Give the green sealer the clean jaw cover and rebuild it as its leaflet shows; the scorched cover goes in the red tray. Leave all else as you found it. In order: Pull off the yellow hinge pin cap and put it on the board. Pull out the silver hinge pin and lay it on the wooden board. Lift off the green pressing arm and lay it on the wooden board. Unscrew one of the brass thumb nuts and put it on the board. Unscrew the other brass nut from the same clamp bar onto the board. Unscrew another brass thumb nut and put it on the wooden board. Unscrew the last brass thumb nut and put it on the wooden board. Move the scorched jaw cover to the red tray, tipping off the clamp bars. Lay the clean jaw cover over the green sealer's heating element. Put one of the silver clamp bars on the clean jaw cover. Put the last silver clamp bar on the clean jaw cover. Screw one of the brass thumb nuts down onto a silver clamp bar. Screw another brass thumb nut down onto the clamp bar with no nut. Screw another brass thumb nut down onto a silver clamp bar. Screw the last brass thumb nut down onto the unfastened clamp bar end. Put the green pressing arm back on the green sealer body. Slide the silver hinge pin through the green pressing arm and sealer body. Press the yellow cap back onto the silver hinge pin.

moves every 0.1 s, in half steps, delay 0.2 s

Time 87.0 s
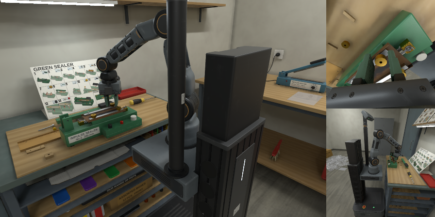C522 R438586478500600500600500505026e507496449

R500498500500492500500
R500498500500450500500
R500498500500406500490
R500500500500388500500
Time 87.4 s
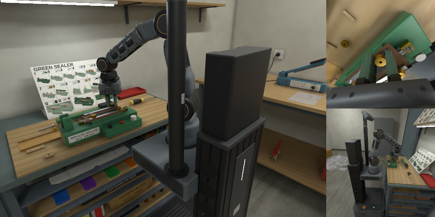C522 R438586478500600500599500513022e507496449

R500500500500384500500
R500500500500384500500
R500500500500384500500
R500500500500384500500
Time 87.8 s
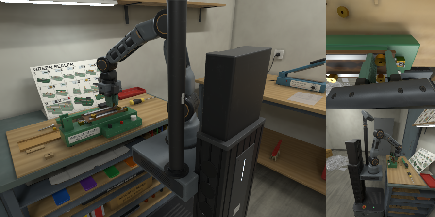C522 R438586478500600500555500583021e507496449

R500500500501384502500
R500500500501384502500
R500500500502382499500
R500500500502382499500
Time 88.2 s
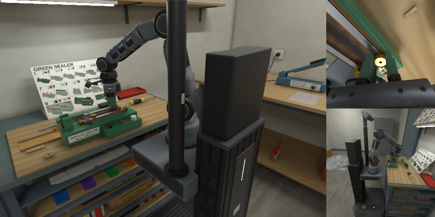C522 R438586478500600499470501595021e507496449

R500500500501384502500
R500500500501384502500
R500500500501384502500
R500500500500384500500
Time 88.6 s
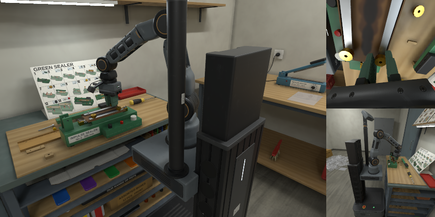C522 R438586478500600500406500535021e507496449

R500500500500384500500
R500500500501384502500
R500500500501392502514
R500500500500432500510
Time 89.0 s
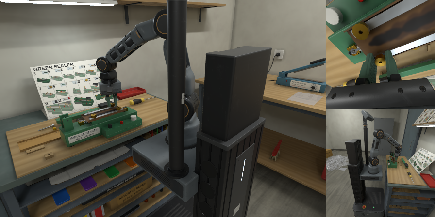C522 R438586478501600500414501449021e507496449

hold
hold
hold
hold
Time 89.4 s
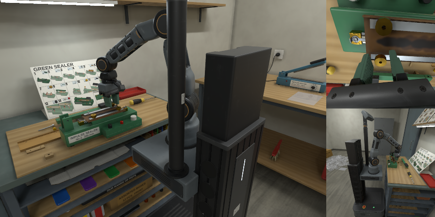C522 R438586478500600500442500419032e507496449

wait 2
R500500500500550500500
R500500500500598500500
R500500500500614500500
R500500500500616500500
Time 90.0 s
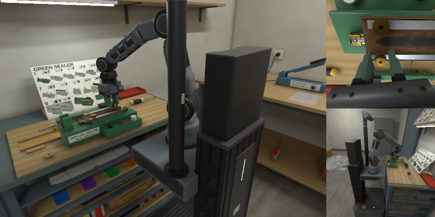C522 R438586478500600500429500429031e507496449

R500500500500616500500
R500500500500616500500
R500500500500618500500
R500500500498618501500
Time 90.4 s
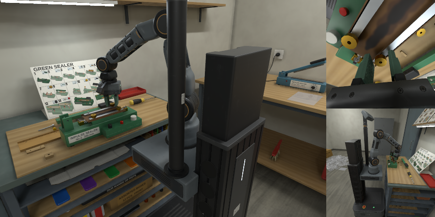C522 R438586478500600500400500510031e507496449

R500500500498616501500
R501500502499616498500
R500498500499616498500
R500500500500616500500
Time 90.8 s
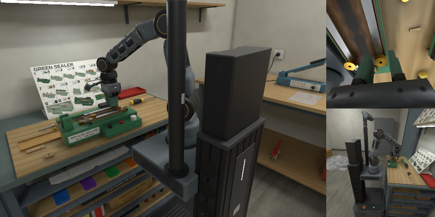C522 R438586478500600500446500584031e507496449

R500500500500616500500
R500500500498616501500
R500500500498616501500
R500500500500616500500
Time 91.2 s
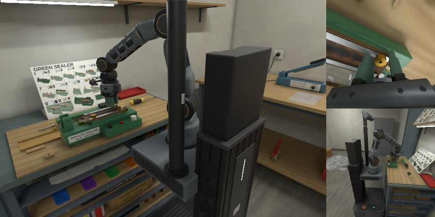C522 R438586478500600500532500595031e507496449

R500500500499616498500
R500500500500608500482
R500500500500568500500
hold
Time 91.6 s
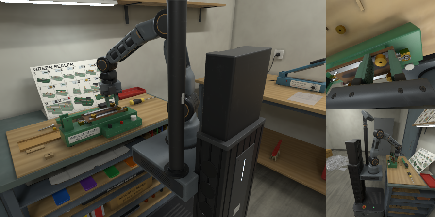C522 R438586478500600500594500534031e507496449

hold
hold
hold
R500500500500492500500
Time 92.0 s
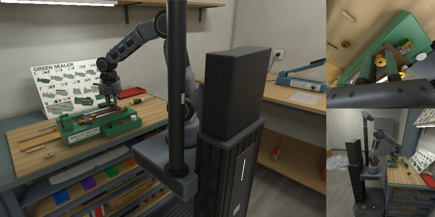C522 R438586478500600500600500505022e507496449

R500500500500450500500
R500500500500406500490
R500500500500388500500
R498500501501384502500
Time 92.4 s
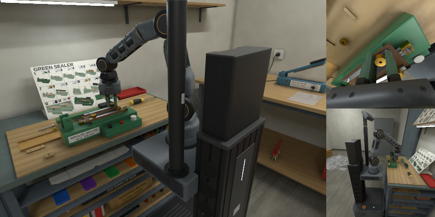C522 R438586478500600500599500513021e507496449

R498500501501384502500
R500500500500384500500
R500500500500384500500
R500500500500384500500
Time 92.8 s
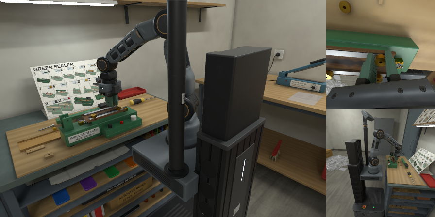C522 R438586478500600500546500589021e507496449

R500500500500384500500
R500500500501382502500
R500500500501382502500
R500500500502384501500
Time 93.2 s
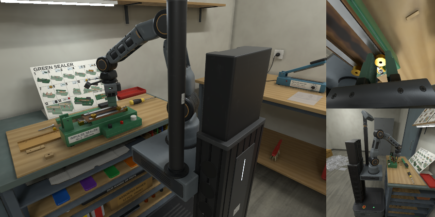C522 R438586478501600500459501591021e507496449

R500500500502384501500
R500500500500384500500
R500500500500384500500
R500500500500384500500
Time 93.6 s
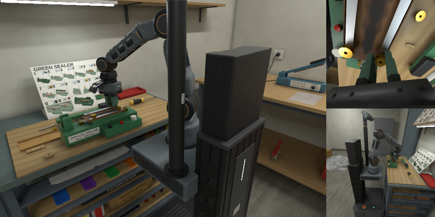C522 R438586478500600500403500524021e507496449

R500500500501384502500
R500500500501392502515
R500500500500432500510
hold
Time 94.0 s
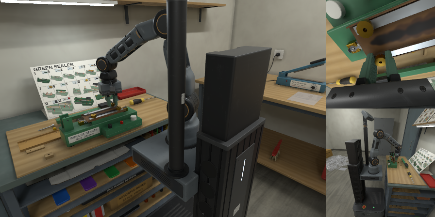C522 R438586478500600500420500440021e507496449

hold
R500500500500508500500
R500500500500550500500
R500500500500594500500
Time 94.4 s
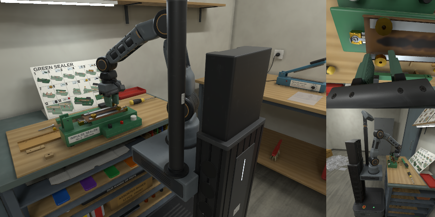C522 R438586478500600500442500419031e507496449

R500500500500614500500
R500500500500616500500
R500500500500616500500
R500500500500616500500
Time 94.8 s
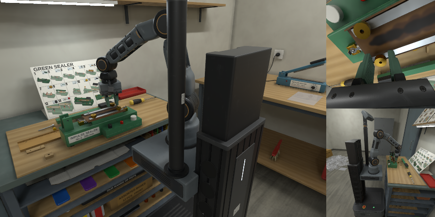C522 R438586478500600500406500466031e507496449

R500500500500616500500
R500500500498618501500
R500500500498618501500
R500500500499616498500
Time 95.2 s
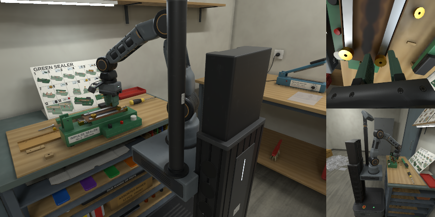C522 R438586478500600500415500552031e507496449

R500500500499616498500
R500500500500616500500
R501498502500616500500
R500498500500616500500
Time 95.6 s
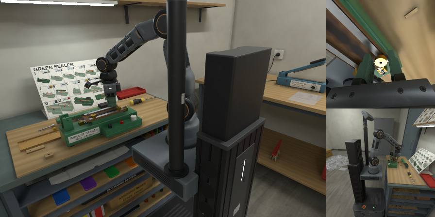C522 R438586478500600500488500599031e507496449

R500500500498616501500
R500500500498616501500
R500500500500616500500
R500500500499616498500
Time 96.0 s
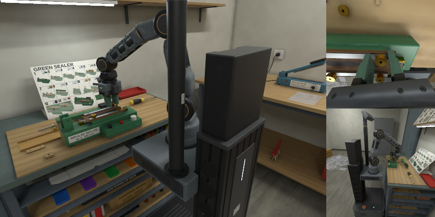C522 R438586478500600500570500571031e507496449

R500500500500618500500
R500500500500618500500
R500500500498616501500
R500500500498616501500
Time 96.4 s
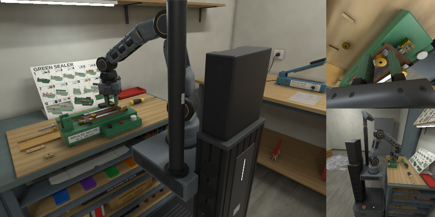C522 R438586478500600500600500501031e507496449

R500500500500616500500
R500500500500616500500
R500500500500616500500
R500500500499608498482
